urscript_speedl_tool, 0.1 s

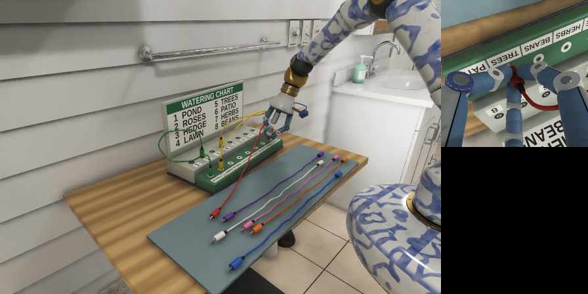R 169 367 904, -36 93 -8, -93 -37 -9, 9, tips 0 -11 145, 12 5 146, -12 6 146. Base. Camera 446, -1 42 91, 100 1 0

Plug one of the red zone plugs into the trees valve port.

speedl(in_tool([-0.040, 0.024, 0.024, 0.00, 0.00, 0.00]), a=5)
rq_move(255)
set_thumb([0.000, 0.000, 0.000])
set_index([0.000, 0.000, 0.000])
set_middle([0.000, 0.000, 0.000])
set_base([0.000, 0.000, 0.00])
